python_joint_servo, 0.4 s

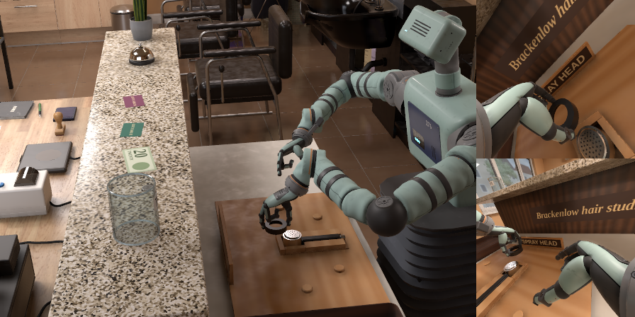R joints 14 76 -21 132 64 -28 87, 432 -181 909, 4 82 -57, 100 -5 0, 49, tips 12 -3 104, 13 81 106, 6 36 63. L joints 77 37 -65 103 70 -103 111, 545 35 874, 1 0 -100, -100 1 -1, 37, tips 13 -5 105, 12 -71 105, 5 -38 54. Torso joints 201. Camera 950 1541 1853, -18 -88 -45, -98 21 -3
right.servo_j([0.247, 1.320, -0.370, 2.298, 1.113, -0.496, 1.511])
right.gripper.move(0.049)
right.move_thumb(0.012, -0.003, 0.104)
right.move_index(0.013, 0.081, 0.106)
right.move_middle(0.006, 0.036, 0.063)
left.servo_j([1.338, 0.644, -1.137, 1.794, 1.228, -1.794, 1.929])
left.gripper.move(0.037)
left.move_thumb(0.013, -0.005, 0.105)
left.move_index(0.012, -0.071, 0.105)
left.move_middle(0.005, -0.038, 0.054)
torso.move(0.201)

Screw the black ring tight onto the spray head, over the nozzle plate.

right.servo_j([0.247, 1.320, -0.369, 2.299, 1.112, -0.497, 1.512])
left.servo_j([1.338, 0.639, -1.148, 1.818, 1.245, -1.840, 1.989])
left.gripper.move(0.022)
left.move_thumb(0.013, -0.012, 0.105)
left.move_index(0.013, -0.064, 0.105)
